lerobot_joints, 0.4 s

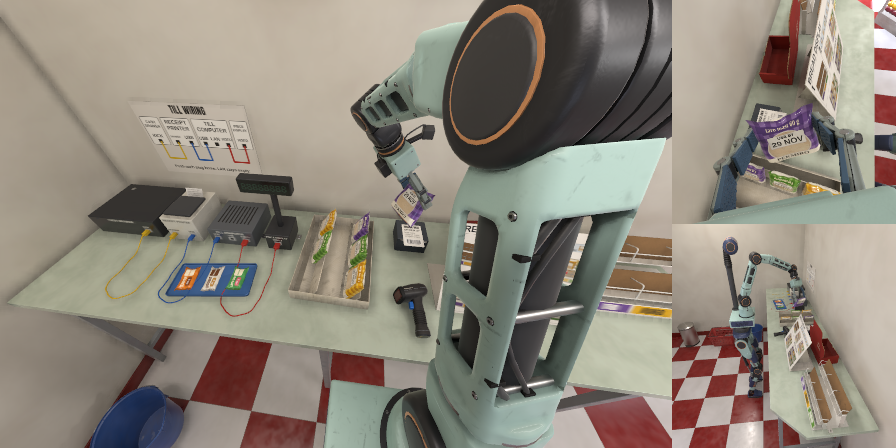R joints -17 17 -2 98 -37 66 96, 537 -18 347, 21 -52 -83, -91 -42 4, 89. Torso joints 436. Base. Camera 1 145 726, 71 8 -70, 12 -99 0
{"j1.pos": -17.4, "j2.pos": 16.6, "j3.pos": -1.9, "j4.pos": 98.4, "j5.pos": -36.9, "j6.pos": 66.1, "j7.pos": 96.1, "grip.pos": 65, "t1.pos": 436.0, "forward.pos": 0.0, "left.pos": 0.0, "turn_left.pos": 0.0}

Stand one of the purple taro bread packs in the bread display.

{"j1.pos": -5.0, "j2.pos": 13.7, "j3.pos": -4.2, "j4.pos": 94.5, "j5.pos": -33.3, "j6.pos": 56.2, "j7.pos": 65.6, "grip.pos": 64, "t1.pos": 436.0, "forward.pos": 0.0, "left.pos": 0.0, "turn_left.pos": 0.0}
